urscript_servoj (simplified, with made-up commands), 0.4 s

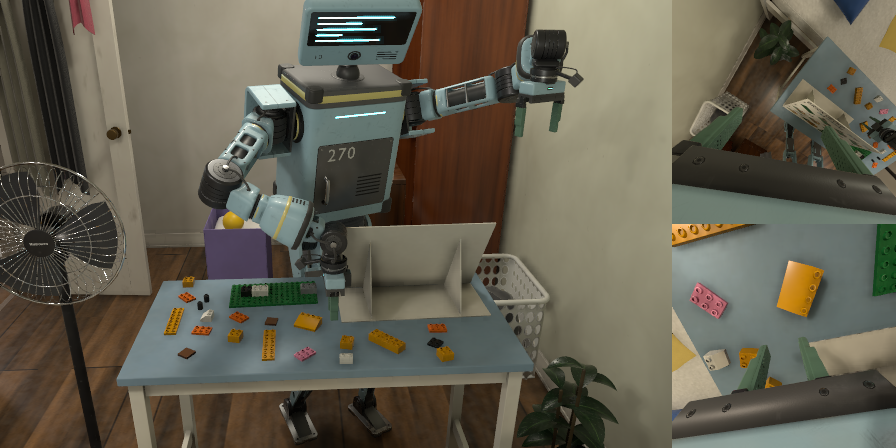R joints 84 47 -104 103 71 -67 -7, 413 -246 63, 0 -1 -100, -93 37 0, 41. L joints 122 35 -81 68 98 -115 36, 530 282 513, 0 0 -100, 0 -100 0, 110. Torso joints 500. Base. Camera 1549 -836 828, -82 43 -38, 47 88 0
right: servoj([1.4703, 0.8189, -1.8199, 1.7928, 1.2324, -1.1763, -0.1156])
right: rq_move(161)
left: servoj([2.1290, 0.6167, -1.4117, 1.1898, 1.7188, -2.0081, 0.6281])
left: rq_move(0)
set_torso([0.500])
set_base([0.000, 0.000, 0.0000])

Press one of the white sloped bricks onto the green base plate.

right: servoj([1.4697, 0.8238, -1.8202, 1.7966, 1.2309, -1.1738, -0.1164])
left: servoj([2.1304, 0.6159, -1.4108, 1.1959, 1.7208, -2.0092, 0.6352])
set_base([0.038, 0.042, 0.0000])
